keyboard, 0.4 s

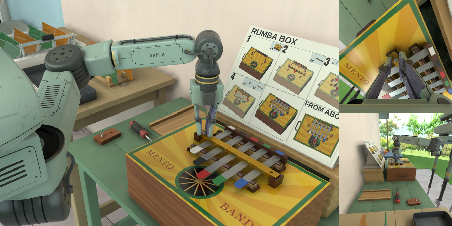R 97 530 833, 0 100 0, 99 0 10, 15. Base. Camera 737, 0 50 87, 100 0 0

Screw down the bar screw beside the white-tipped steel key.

> d1 q46
